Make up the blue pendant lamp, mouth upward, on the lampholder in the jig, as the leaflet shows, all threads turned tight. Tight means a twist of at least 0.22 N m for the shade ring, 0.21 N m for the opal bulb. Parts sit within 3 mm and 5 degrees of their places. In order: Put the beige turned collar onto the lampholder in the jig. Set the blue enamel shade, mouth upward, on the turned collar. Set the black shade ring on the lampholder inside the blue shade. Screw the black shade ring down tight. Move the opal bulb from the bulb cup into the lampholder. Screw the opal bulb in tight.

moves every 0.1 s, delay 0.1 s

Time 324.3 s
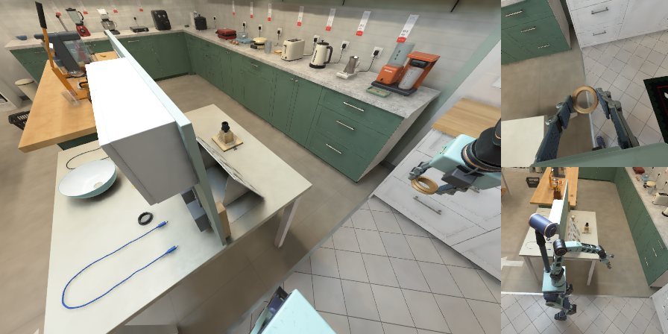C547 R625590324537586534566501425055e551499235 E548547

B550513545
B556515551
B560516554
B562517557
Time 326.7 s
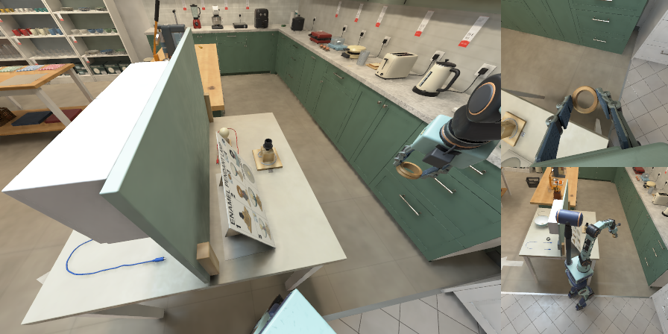C547 R614585334536587535569500428055e550499235 E548547

R461506538500495501500
R460509537500494501500
R461509536500493501500
R462509536500494501500
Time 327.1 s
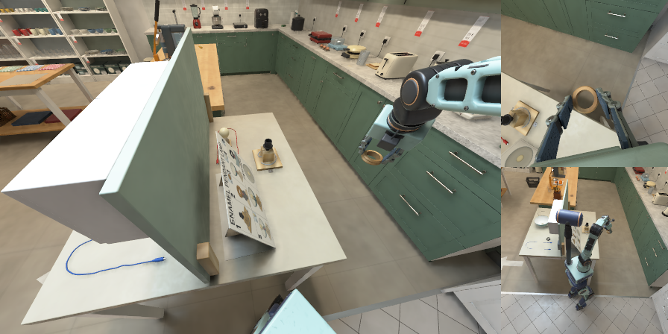C547 R597588351532588536575500434055e556501243 E548547

R462510536501494500500
R461511537501493500500
R461511536500493501500e511513530
R462511536500493501500e509515532
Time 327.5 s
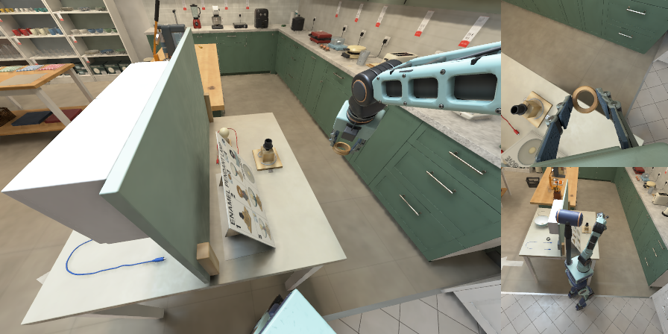C547 R580592367528588539581500442055e561505255 E548547

R463512536500493500500e504516532
R462511536501493500500
R462511536501493500500
R463512535501493500500
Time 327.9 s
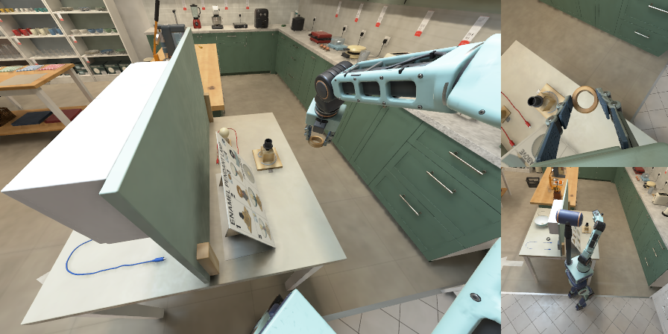C547 R563597384524588541587500450055e563512270 E548547

R462513536501494500500
R462514536501494500500
R463514535501494500500
R463514535501494500500e486530532
